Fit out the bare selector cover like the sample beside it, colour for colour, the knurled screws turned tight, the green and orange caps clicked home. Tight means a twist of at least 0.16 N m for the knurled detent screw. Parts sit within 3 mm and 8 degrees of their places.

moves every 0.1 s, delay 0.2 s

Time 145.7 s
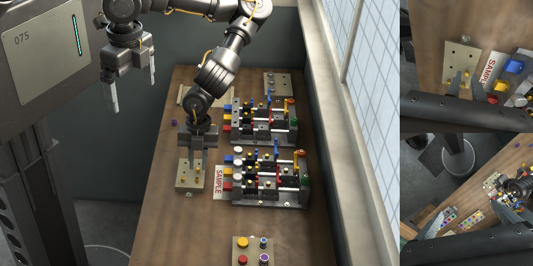C539 R467645456500600500552500585110e441552402 L501734494499599487600500494023e535640549

L500501500500500500476e501498500
hold
hold
hold
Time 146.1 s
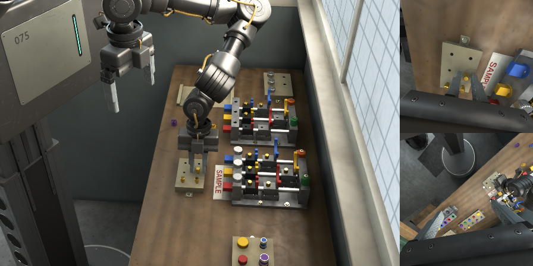C539 R467645456500600500552500585110e441552402 L501736494499599486600500494018e534641549

L499492499
L499479499
L500463500
L502451501500499500500
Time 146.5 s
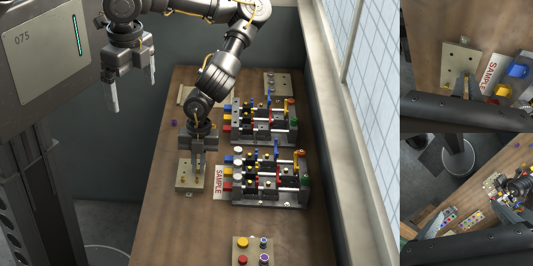C539 R467646456500600500552500585110e441552402 L501735494499599486600500494010e535640549

L507446506500495501500e505455508
L516448514501489501500
L527460524502481501500
L537475532503474501500
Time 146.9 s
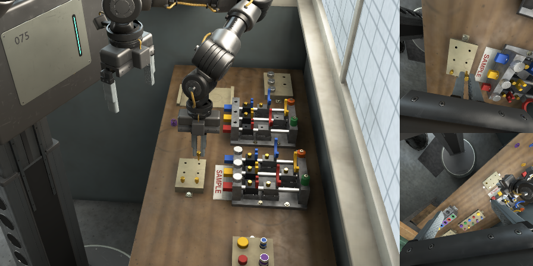C539 R467646456500600500552500585110e441552402 L502717495499599486600500497010e537627550

L543488537503470501500
L545496539502469500500
L545500539502469500500e481496546
L545500539502468499500e482496538
